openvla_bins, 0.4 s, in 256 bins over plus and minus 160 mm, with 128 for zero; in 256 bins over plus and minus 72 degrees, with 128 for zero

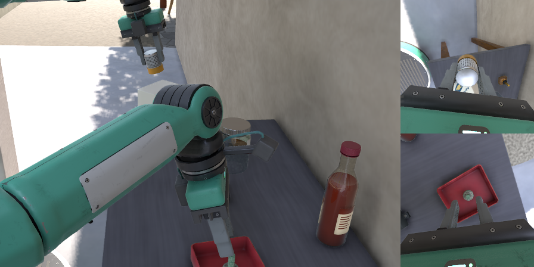R 38 156 631, 26 88 39, -7 42 -91, 35. L -128 -201 1138, 22 85 48, 97 -13 -22, 38. Base. Camera 495, 4 -90 -44

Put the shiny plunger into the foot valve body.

133 84 161 129 110 121 80 128 128 128 128 128 128 66 128 128 128
